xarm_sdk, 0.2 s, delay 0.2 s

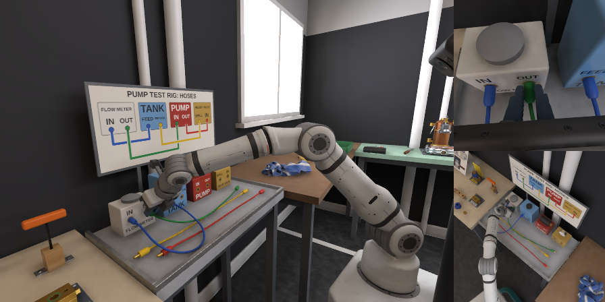R 611 528 59, 66 13 -74, 19 -98 0, 15. Camera -46 781 391, 73 -66 -20, -67 -74 -2
arm.set_servo_cartesian([610.9, 527.8, 59.5, -179.8, -42.6, 10.8])
arm.set_gripper_position(118)

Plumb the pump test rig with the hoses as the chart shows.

arm.set_servo_cartesian([608.7, 528.2, 60.0, -179.7, -43.0, 11.2])
arm.set_gripper_position(226)
